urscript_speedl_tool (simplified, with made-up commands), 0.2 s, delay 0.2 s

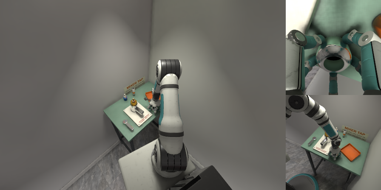R 116 865 606, 0 100 0, 95 0 32, 64, tips 0 -39 146, 38 -12 147, 23 33 146, -24 32 147, -37 -12 147. Base. Head -26 47. Camera 887, 0 74 68, 100 0 0

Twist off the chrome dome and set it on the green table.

speedl(in_tool([0.000, 0.000, 0.000, 0.00, 0.00, 0.00]), a=5)
rq_move(140)
set_thumb([0.000, -0.027, 0.006])
set_index([0.025, -0.009, 0.002])
set_middle([0.021, 0.025, 0.000])
set_ring([-0.018, 0.025, 0.000])
set_little([-0.030, -0.008, 0.003])
set_base([0.000, 0.000, 0.00])
set_head([0.00, 0.00])
